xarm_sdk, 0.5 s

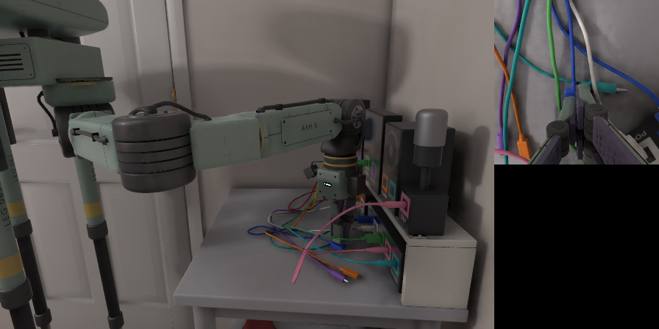R 758 -7 31, 2 -2 -100, 67 74 -1, 0. Base. Camera 659 -620 350, -14 96 -26, 99 13 -4
arm.set_servo_cartesian([757.5, -6.5, 31.1, -179.6, 1.6, 138.1])
arm.set_gripper_position(0)
base.move(0.0, 0.0, 0.0)

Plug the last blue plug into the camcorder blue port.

arm.set_servo_cartesian([760.3, -11.1, 32.2, -179.6, 1.6, 138.1])
arm.set_gripper_position(184)
base.move(0.3, 0.1, 0.0)
